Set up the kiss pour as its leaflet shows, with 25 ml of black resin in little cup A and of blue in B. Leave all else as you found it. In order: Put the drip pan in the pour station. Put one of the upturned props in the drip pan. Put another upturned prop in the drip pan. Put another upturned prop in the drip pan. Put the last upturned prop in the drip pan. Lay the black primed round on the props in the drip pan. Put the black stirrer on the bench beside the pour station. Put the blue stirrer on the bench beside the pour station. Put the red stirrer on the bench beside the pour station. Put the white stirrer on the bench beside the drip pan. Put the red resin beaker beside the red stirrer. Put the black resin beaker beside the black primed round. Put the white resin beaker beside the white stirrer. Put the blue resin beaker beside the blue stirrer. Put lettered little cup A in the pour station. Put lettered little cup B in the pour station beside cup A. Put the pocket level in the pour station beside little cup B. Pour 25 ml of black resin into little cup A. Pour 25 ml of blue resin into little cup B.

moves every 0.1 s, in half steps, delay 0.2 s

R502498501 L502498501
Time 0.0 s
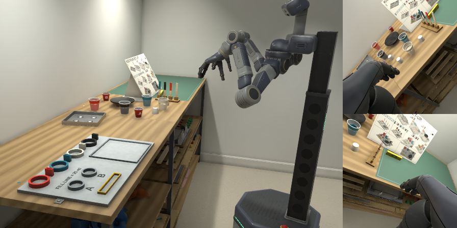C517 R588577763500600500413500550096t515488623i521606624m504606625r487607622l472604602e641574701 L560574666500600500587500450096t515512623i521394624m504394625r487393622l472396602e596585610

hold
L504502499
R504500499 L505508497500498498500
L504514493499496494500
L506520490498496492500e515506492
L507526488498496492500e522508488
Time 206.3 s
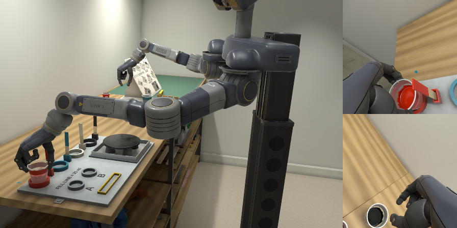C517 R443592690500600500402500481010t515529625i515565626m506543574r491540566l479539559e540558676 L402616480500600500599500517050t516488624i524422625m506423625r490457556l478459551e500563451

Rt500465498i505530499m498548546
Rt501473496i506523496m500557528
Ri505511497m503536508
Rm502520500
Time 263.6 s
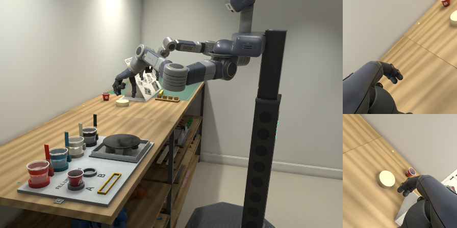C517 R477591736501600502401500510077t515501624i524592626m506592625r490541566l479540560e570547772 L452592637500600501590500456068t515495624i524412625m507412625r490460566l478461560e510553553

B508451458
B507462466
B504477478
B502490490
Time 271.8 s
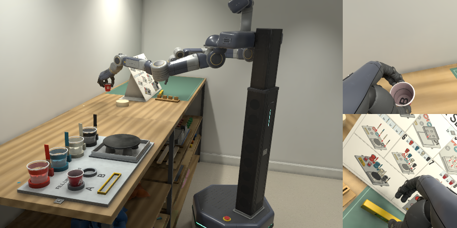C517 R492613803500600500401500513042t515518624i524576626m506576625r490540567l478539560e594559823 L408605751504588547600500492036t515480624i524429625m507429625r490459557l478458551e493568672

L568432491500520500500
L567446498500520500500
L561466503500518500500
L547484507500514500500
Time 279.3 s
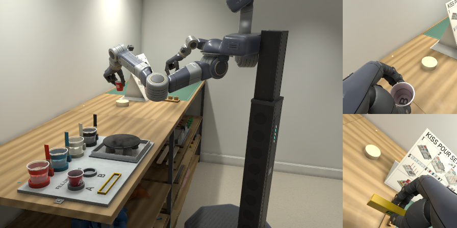C517 R508588750500600501404500527011t515530624i524555626m506557625r490543556l478542551e607547773 L440585662529588537578500437036t514480624i524429625m506429625r490457556l478458551e492569571

B488541515
B486550518
B485556521
B484558522
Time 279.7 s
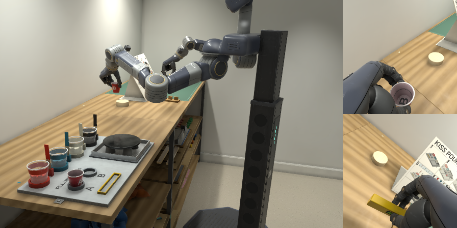C517 R500588732500600500403500523011t515530624i524555626m506557625r490543556l478542551e595547756 L434585641528588538580500440036t514480624i524429625m506429625r490457556l478458551e491569548

B483559522
B483558522
B484555521
B486550519
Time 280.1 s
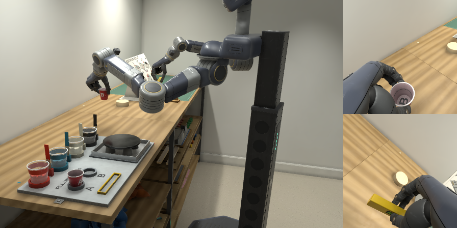C517 R488588704500600500402500518011t515530624i524555626m506557625r490543556l478542551e583547736 L428585609526588539584500445036t514480624i524429625m506429625r490457556l478458551e489569523

B489542516
B491533512
Ri498491497m500496498 B494523508
B497512504
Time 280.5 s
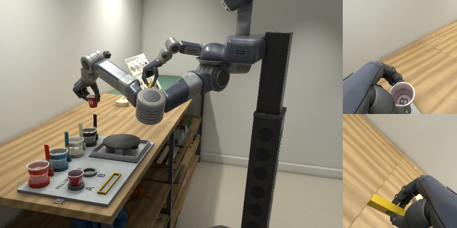C517 R477588674500600501401500512011t515530624i524555626m506557625r490543556l478542551e571547713 L423585576523588541587500450036t514480624i524429625m506429625r490457556l478458551e490569495

B499506503
B499510504
B498522508
R500496490 B497534512
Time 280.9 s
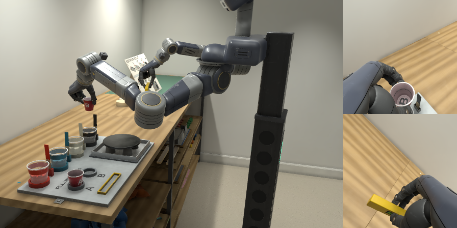C517 R475588666500600500401500510011t515530624i525555626m506557625r490543556l478542551e567547704 L422585567522588541588500452036t514480624i524429625m506429625r490457556l478458551e490569485

Re498490499 B496544516
B495551519
B494556520
B493559521
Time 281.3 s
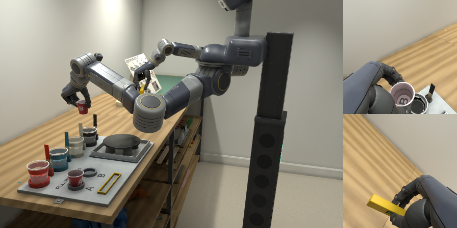C517 R468588650500600500400500507011t515530624i525555626m506557625r490543556l478542551e559546692 L419585550521589542589500455036t514480624i524429625m506429625r490457556l478458551e489569471

B493560521
B494558521
B495554520
B495549519
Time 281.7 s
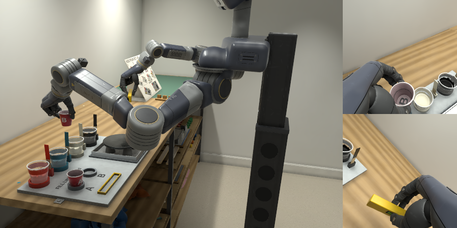C517 R456588618500600500400500500011t515530624i525555626m506557625r490543556l478542551e545546666 L413585514518588543592500461036t514480624i524429625m506429625r490457556l478458551e489569440

B495541516
B497532512
B498521507
B499510503
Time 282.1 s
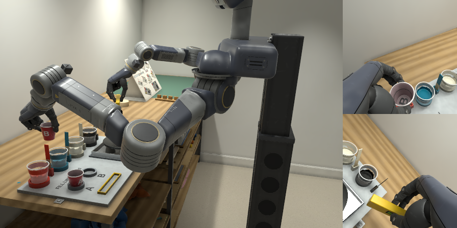C517 R447588588500600501400500495011t515530624i525555626m506557625r490543556l478542551e533546643 L410585483516588544594500466036t514480624i524429625m506429625r490457556l478458551e490569414

hold
Lt502490499i499506499
hold
hold
